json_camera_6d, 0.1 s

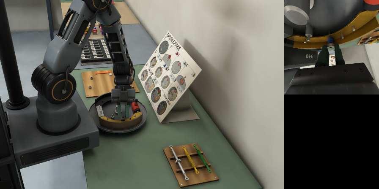R -77 81 1158, 0 100 -2, 99 0 12, 19. Base. Camera 807, 7 -83 -56
{"arm": {"position": [-0.077, 0.081, 1.158], "rotation": [-0.122, 0.017, 0.992, 0.993, 0.001, 0.122], "gripper": 0.019}, "base": [0.000, 0.000, 0.000]}

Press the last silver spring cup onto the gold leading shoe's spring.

{"arm": {"position": [-0.077, 0.081, 1.158], "rotation": [-0.123, 0.016, 0.992, 0.992, 0.000, 0.123], "gripper": 0.032}, "base": [0.000, 0.000, 0.000]}
